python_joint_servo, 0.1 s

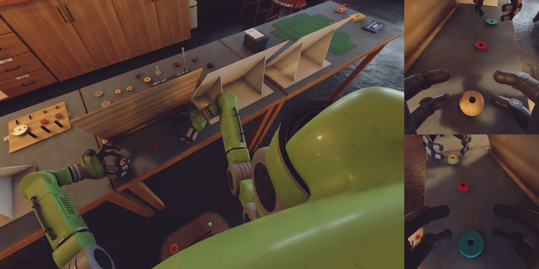R joints 23 -16 57 58 108 -129 49, 498 -144 838, 21 84 -50, 97 -24 0, 52, tips 18 -34 133, 18 34 133, -18 34 133, -18 -34 133. L joints 15 -24 75 40 98 -116 38, 503 88 832, 17 -85 -50, -98 -20 1, 52, tips 18 34 133, 18 -34 133, -18 -34 133, -18 34 133. Torso joints 632. Base. Camera 93 -36 1465, 46 -27 -85, -51 -86 0
right.servo_j([0.409, -0.281, 0.992, 1.019, 1.877, -2.252, 0.863])
right.gripper.move(0.052)
right.move_thumb(0.018, -0.034, 0.133)
right.move_index(0.018, 0.034, 0.133)
right.move_middle(-0.018, 0.034, 0.133)
right.move_ring(-0.018, -0.034, 0.133)
left.servo_j([0.267, -0.413, 1.309, 0.702, 1.718, -2.016, 0.669])
left.gripper.move(0.052)
left.move_thumb(0.018, 0.034, 0.133)
left.move_index(0.018, -0.034, 0.133)
left.move_middle(-0.018, -0.034, 0.133)
left.move_ring(-0.018, 0.034, 0.133)
torso.move(0.632)
base.move(0.000, 0.000, 0.000)

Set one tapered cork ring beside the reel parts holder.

right.servo_j([0.408, -0.273, 0.979, 1.009, 1.872, -2.249, 0.845])
right.gripper.move(0.051)
right.move_thumb(0.018, -0.033, 0.133)
right.move_index(0.018, 0.034, 0.134)
right.move_middle(-0.018, 0.034, 0.134)
right.move_ring(-0.018, -0.034, 0.134)
left.servo_j([0.267, -0.415, 1.310, 0.704, 1.717, -2.015, 0.669])
left.gripper.move(0.051)
